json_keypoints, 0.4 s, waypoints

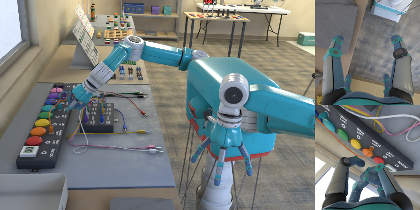R 645 -117 939, 62 -21 -76, 32 95 0, 19, tips 0 -16 115, -12 0 96, 0 15 123, 18 0 75. L 234 459 1025, 0 0 -100, -50 -87 0, 126, tips 0 73 123, 73 0 123, 0 -73 123, -73 0 123. Base. Camera 577 1105 1506, -22 -89 -41, -98 21 6
{"right": {"points": [571.2, -91.9, 1029.7, 639.0, -135.3, 938.6, 651.4, -98.8, 938.6], "thumb": [0.0, -16.5, 115.1], "index": [-11.6, 0.0, 95.9], "middle": [0.0, 15.5, 123.2], "ring": [17.6, 0.0, 75.4]}, "left": {"points": [234.4, 458.8, 1145.1, 197.4, 395.4, 1025.3, 270.7, 521.7, 1024.9], "thumb": [0.0, 72.7, 123.1], "index": [72.8, 0.0, 123.1], "middle": [0.0, -72.8, 123.1], "ring": [-72.8, 0.0, 123.1]}, "base": [0.0, 0.0, 0.000]}

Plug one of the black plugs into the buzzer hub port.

{"right": {"points": [527.2, -231.1, 1045.9, 554.6, -257.4, 930.4, 563.4, -220.0, 930.4], "thumb": [0.0, -17.2, 115.6], "index": [-17.9, 0.0, 84.0], "middle": [0.0, 15.7, 123.9], "ring": [17.3, 0.0, 79.8]}, "left": {"points": [234.7, 458.4, 1145.1, 197.7, 395.1, 1025.3, 271.0, 521.4, 1025.0]}, "base": [0.1, 0.0, 0.000]}
